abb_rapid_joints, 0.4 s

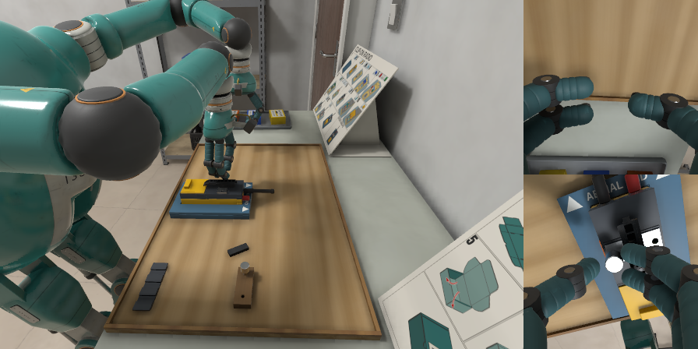R joints 103 30 -70 94 87 -93 -168, 440 41 91, 0 0 -100, -27 -96 0, 17, tips 0 -18 145, 12 16 146, -12 16 146. L joints 107 80 -86 112 -80 80 -126, 461 258 115, 0 0 -100, -100 0 0, 25, tips 0 21 129, 12 -20 131, -12 -20 130. Torso joints 437. Base. Camera 553 -517 430, -4 84 -54, 100 4 -2
T_ROB_R: MoveAbsJ [102.6,30.0,-69.6,94.3,87.2,-93.0,-168.4], vmax, fine, tool0;
T_ROB_R: g_MoveTo 16.8;
T_ROB_R: Set_thumb [0.0,-17.6,145.0];
T_ROB_R: Set_index [11.5,16.2,146.2];
T_ROB_R: Set_middle [-11.5,16.4,146.5];
T_ROB_L: MoveAbsJ [107.5,79.5,-86.5,111.7,-79.7,79.7,-125.7], vmax, fine, tool0;
T_ROB_L: g_MoveTo 24.7;
T_ROB_L: Set_thumb [0.0,21.5,129.0];
T_ROB_L: Set_index [11.5,-20.3,130.5];
T_ROB_L: Set_middle [-11.5,-20.4,130.4];
Set_torso [436.7];
Set_base [0.0,0.0,0.0];

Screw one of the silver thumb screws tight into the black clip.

T_ROB_R: MoveAbsJ [102.3,29.9,-69.8,94.3,87.0,-92.8,-166.8], vmax, fine, tool0;
T_ROB_R: g_MoveTo 8.3;
T_ROB_R: Set_thumb [0.0,-13.6,145.0];
T_ROB_R: Set_index [11.5,12.2,146.2];
T_ROB_R: Set_middle [-11.5,11.4,146.5];
T_ROB_L: g_MoveTo 25.2;
T_ROB_L: Set_thumb [0.0,21.4,129.2];
T_ROB_L: Set_index [11.5,-20.7,130.5];
T_ROB_L: Set_middle [-11.5,-20.8,130.4];
